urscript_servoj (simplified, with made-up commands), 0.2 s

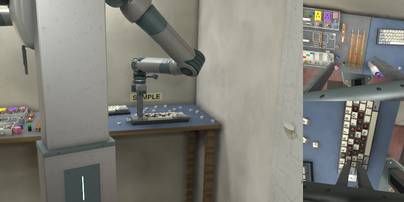R joints -11 49 -8 110 45 -87 125, 373 -466 842, 0 0 -100, -97 26 0, 20. L joints 77 14 -87 96 77 -91 81, 568 -18 1073, 0 0 -100, 0 -100 0, 128. Torso joints 915. Base. Camera -1197 267 1334, 87 -44 -24, -45 -89 0
right: servoj([-0.1877, 0.8533, -0.1465, 1.9167, 0.7839, -1.5135, 2.1844])
right: rq_move(215)
left: servoj([1.3372, 0.2440, -1.5168, 1.6708, 1.3442, -1.5899, 1.4198])
left: rq_move(0)
set_torso([0.915])
set_base([0.000, 0.000, 0.0000])

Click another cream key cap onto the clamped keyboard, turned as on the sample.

right: servoj([-0.1911, 0.8570, -0.1422, 1.9278, 0.7882, -1.5202, 2.1899])
right: rq_move(194)
set_base([0.000, 0.000, 0.0003])
